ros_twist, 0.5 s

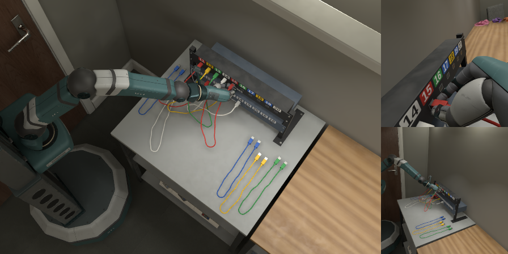R 739 -373 1011, 80 15 -58, 22 -98 4, 0, tips 15 37 123, 16 59 125, 7 45 62. Base. Camera 112 -865 2480, 25 30 -92, 75 -67 -1

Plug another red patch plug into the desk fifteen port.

twist: {linear: {x: 0.023, y: 0.009, z: -0.005}, angular: {x: 0.00, y: 0.00, z: 0.02}}
gripper: {position: 0.000}
thumb: {thumb_x: -0.003, thumb_y: 0.001, thumb_z: -0.002}
index: {index_x: 0.000, index_y: 0.000, index_z: 0.000}
middle: {middle_x: 0.000, middle_y: 0.000, middle_z: 0.000}
cmd_vel: {linear: {x: 0.000, y: 0.000}, angular: {z: 0.000}}
